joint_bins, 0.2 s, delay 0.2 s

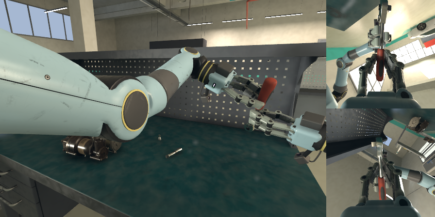R joints 43 -3 54 94 -68 -113, 675 3 223, 34 93 12, -84 36 -41, 7. L joints 63 -4 48 63 -97 -104, 647 -6 269, -4 -90 -43, 85 -26 45, 19. Torso joints 422. Head 26 16. Camera 159 41 367, 87 42 -27, 44 -90 0

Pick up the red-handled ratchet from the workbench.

128 128 128 128 128 128 0 127 128 129 129 129 129 88 128 128 128
